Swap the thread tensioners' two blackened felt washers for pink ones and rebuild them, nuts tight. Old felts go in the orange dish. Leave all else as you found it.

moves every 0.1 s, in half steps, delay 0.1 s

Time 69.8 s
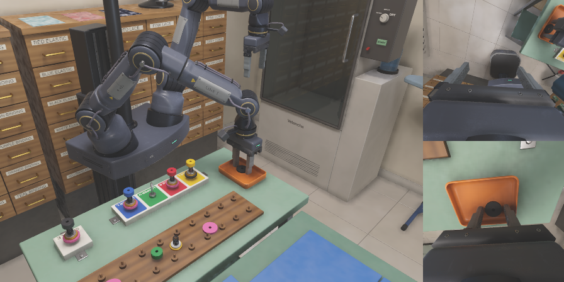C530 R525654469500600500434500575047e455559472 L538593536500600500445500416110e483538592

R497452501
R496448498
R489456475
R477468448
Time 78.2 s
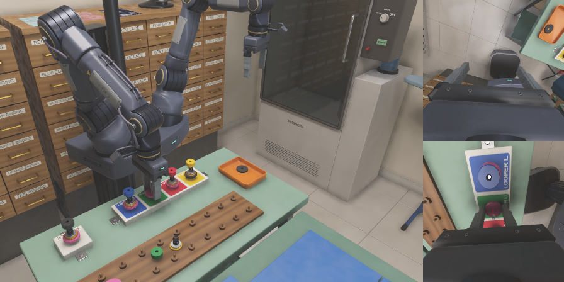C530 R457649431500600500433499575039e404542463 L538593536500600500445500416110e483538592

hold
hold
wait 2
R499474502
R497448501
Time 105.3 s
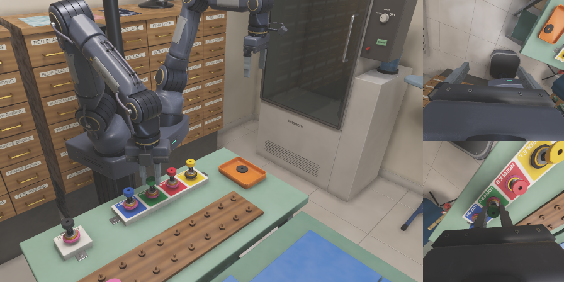C530 R457640431500600501600500490026e407538474 L538593536500600500445500416110e483538592

R498498499500606500500
R498498499500608500500
R498498499499608502500
R498498499499608502500e526498520
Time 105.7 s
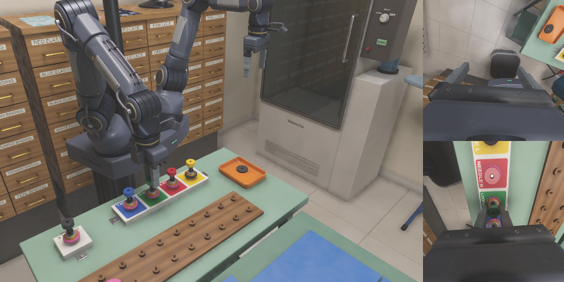C530 R457640431500600500563500422026e410537476 L538594536500600500445500416110e483538592

R498498499500606500500
R497498501500606500500
R497498501500606500500
R497498501499608502500e540500529
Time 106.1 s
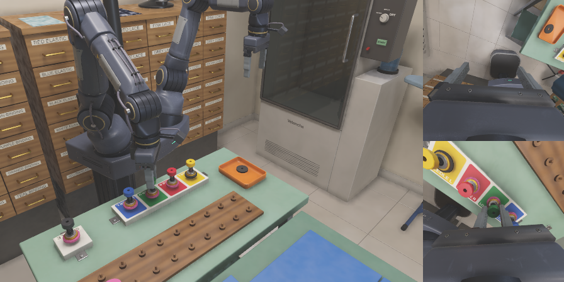C530 R457640431500600500487500401026e414537480 L538593536500600500445500416110e483538592

R497498503499598502500e562504543
R497498501500562500500
R499498502500524500500e525504518
hold
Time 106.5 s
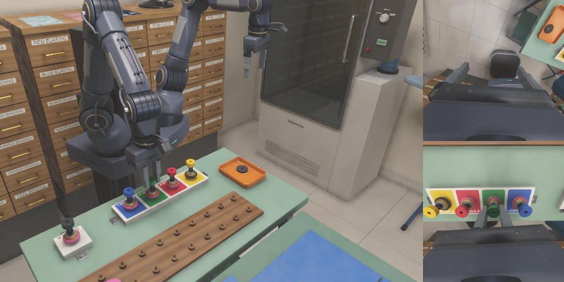C530 R457640431500600500429500430026e423537487 L538593536500600500445500416110e483538592

hold
R498498504500498500511
hold
hold
hold
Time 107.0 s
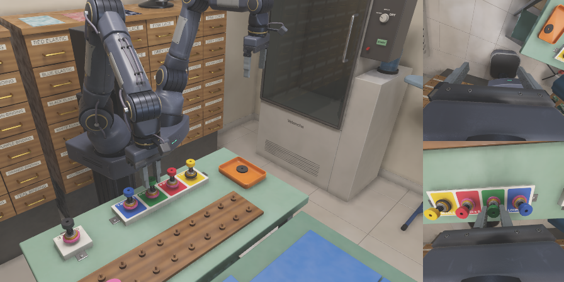C530 R457640431500600500427500431026e424538488 L538593536500600500445500416110e483538592

hold
R498498499
R498498499500492500500
R497498501500456500500e501500498
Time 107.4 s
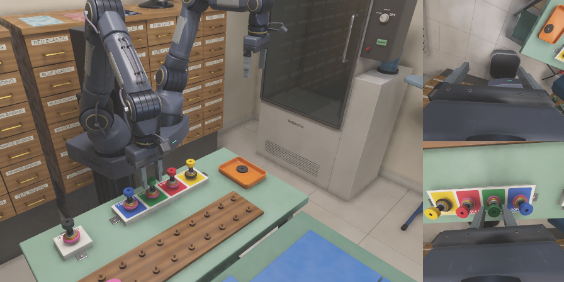C530 R457639431500600500428500431037e424538488 L538593536500600500445500416110e483538592

R497500501500416500500
R499500502500398500500
R497498501500394500500
R497498501500394500500
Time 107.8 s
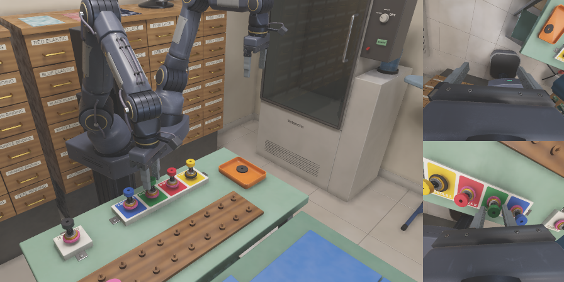C530 R457640431500600500472500404037e421537485 L538594536500600500445500416110e483538592

R499498502500394500500
R500498500500394500500
R500498500500392500500
R497498501501396498500
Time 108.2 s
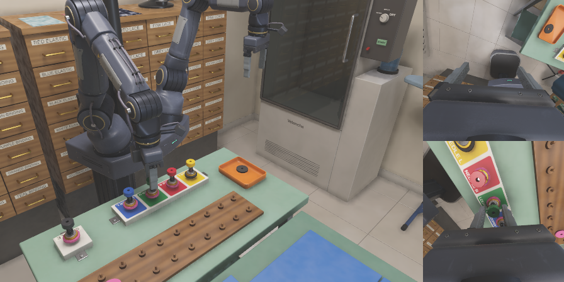C530 R457639431500600500550500413037e414537479 L538593536500600500445500416110e483538592

R497500503501394498500
R497500501500394500500
R499498502500392500500
R499498502500394500500
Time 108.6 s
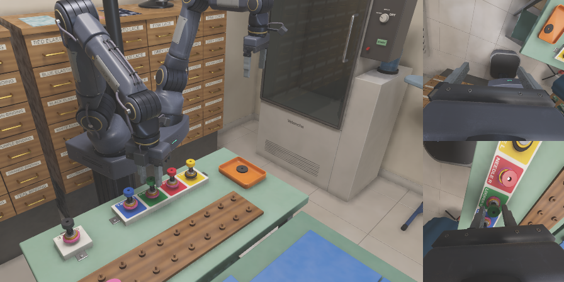C530 R457640431500600500597500475037e409538475 L538593536500600500445500416110e483538592

R499498502500394500500
R499498502500396500500
R500498500500392500500
R497500501500394500500
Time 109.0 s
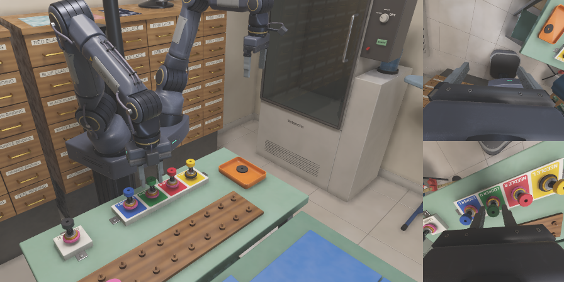C530 R457639431500600500586500552037e406538473 L538593536500600500445500416110e483538592

R497500501500394500500
R499498502500394500500
R499498502500394500500
R497498501500394500500
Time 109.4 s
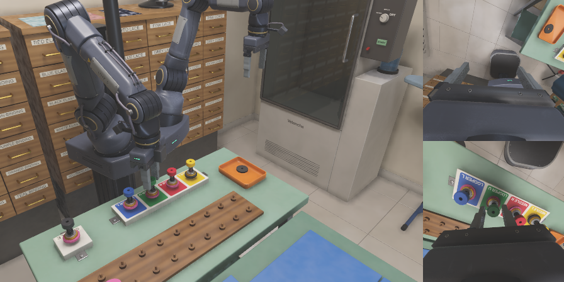C530 R457639431500600500523500597037e405539471 L538593536500600500445500416110e483538592

R497500501500392500500
R499500502500394500500
R499498502500396500500
R499498502501394498500
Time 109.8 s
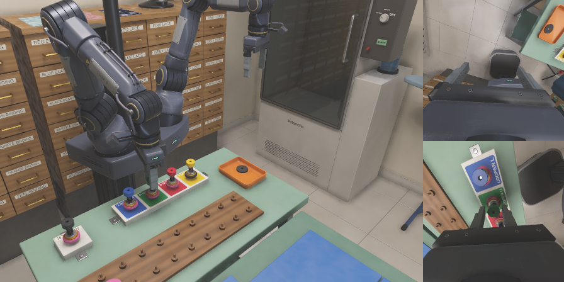C530 R457640431499600500446500584037e403539469 L538593536500600500445500416110e483538592

R499498502501392498500
R499498502498394499500
R499498502498392499500
R499500502500394500500
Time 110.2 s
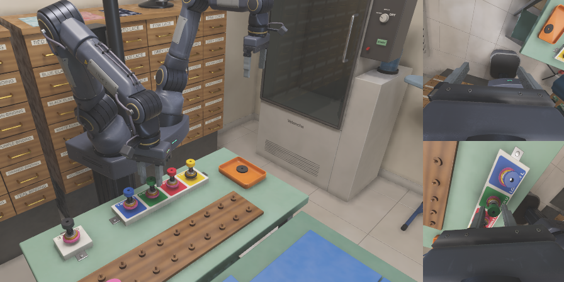C530 R457639431500600500402500520037e401540468 L538593536500600500445500416110e483538592

R498500499500394500500
R498498499500394500500
R497498501500400500500
R499498502500438500500
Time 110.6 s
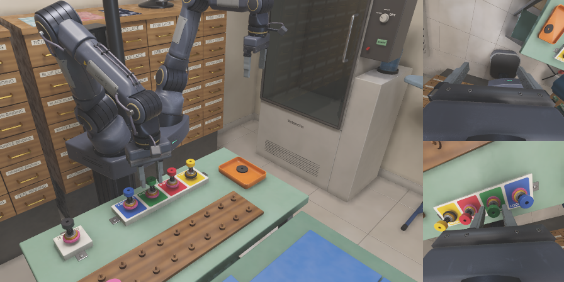C530 R457640431500600500417500444037e400540467 L538593536500600500445500416110e483538592

R499498502500478500500
R499498502500496500500
R499500502500500500463
hold
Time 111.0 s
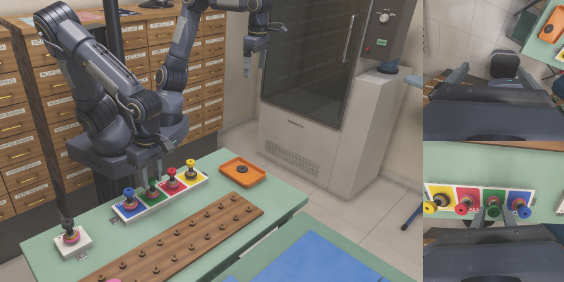C530 R457639431500600500436500423037e400541466 L538593536500600500445500416110e483538592

hold
R497498501
hold
hold
R499498502501508498500
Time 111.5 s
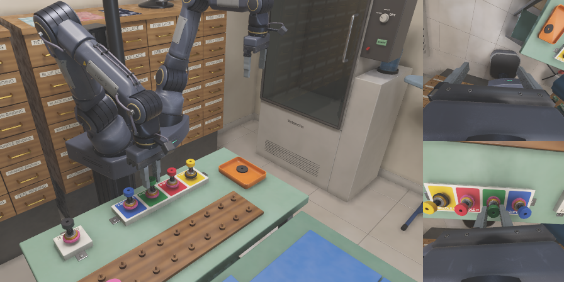C530 R457640431500600500436500423027e400541466 L538593536500600500445500416110e483538592

R499498502500544500500
R499498502500584500500
R499498502500602500500
R498498504500608500500
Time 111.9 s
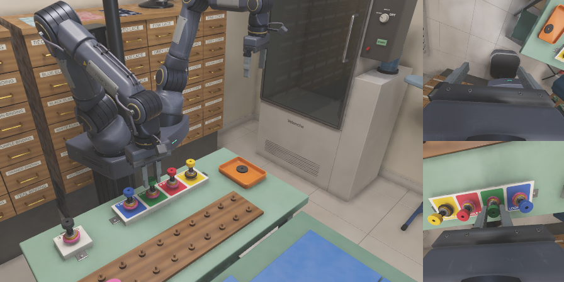C530 R457640431500600500415500447027e401540467 L538593536500600500445500416110e483538592

R498498504500606500500
R498498504500606500500
R499498502500606500500
R501498503500608500500
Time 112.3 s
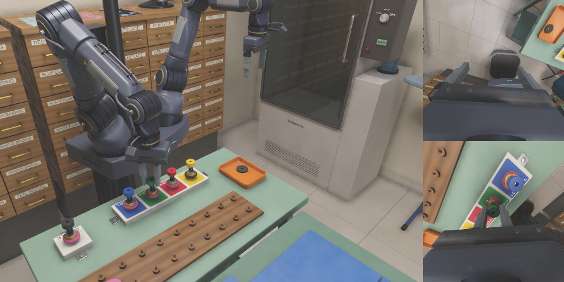C530 R457640431500600500403500524027e401540468 L538593536500600500445500416110e483538592

R501498503500606500500e510496511
R501498503500606500500
R501498503500606500500
R501498503500604500500
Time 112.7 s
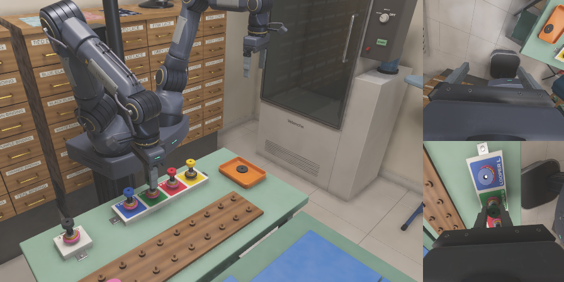C530 R457640431500600500451500587027e403539470 L538593536500600500445500416110e483538592

R502498501500608500500
R502498501500608500500
R502498501500606500500
R502498501500608500500
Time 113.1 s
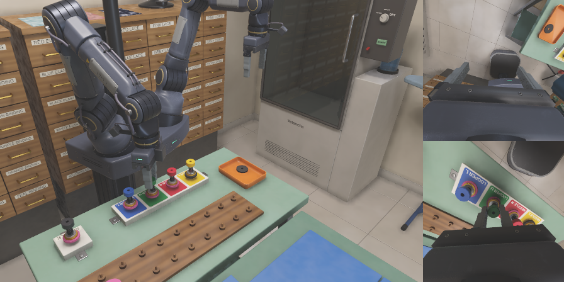C530 R457640431500600500527500596027e404539471 L538593536500600500445500416110e483538592

R502498501500606500500
R502498501500606500500
R500498500500606500500
R501498498500606500500
